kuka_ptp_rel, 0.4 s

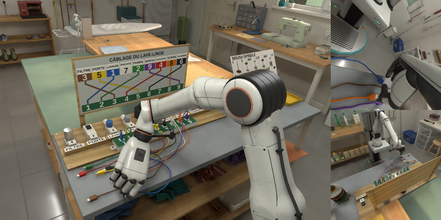R joints -5 21 107 11 85 162, 529 170 27, 32 30 -90, -86 49 -14, 12, tips 25 43 154, 25 91 156, 9 62 106, -14 57 94, -30 56 85. Torso joints 401. Base. Camera -46 423 727, 70 -50 -51, -55 -83 6

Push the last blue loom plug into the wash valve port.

PTP_REL {A1 -0.32, A2 1.68, A3 0.88, A4 2.53, A5 -3.49, A6 0.61}
GRIP(6.4)
SET_thumb({thumb_x -0.3, thumb_y 5.2, thumb_z -0.2})
SET_index({index_x 0.2, index_y -4.1, index_z 0.0})
